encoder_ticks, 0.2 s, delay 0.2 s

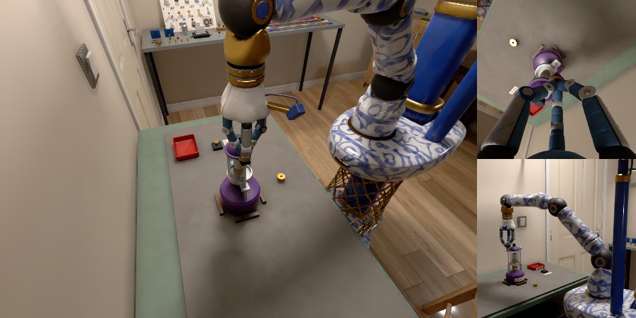R joints -9 38 -9 54 5 88 0, 619 41 250, 1 0 -100, 100 3 1, 0, tips 0 -5 147, 7 5 147, -5 5 147. Torso joints 530. Base. Camera 804 342 567, -35 -62 -70, -86 51 -2
1948,2477,1944,2667,2111,3044,2043,0,0,-5,147,7,5,147,-5,5,147,530,0,0,2048

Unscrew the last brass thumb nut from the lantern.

2011,2477,2070,2676,2034,3035,1437,0,0,3,143,-2,-1,142,4,-2,142,529,0,0,2048
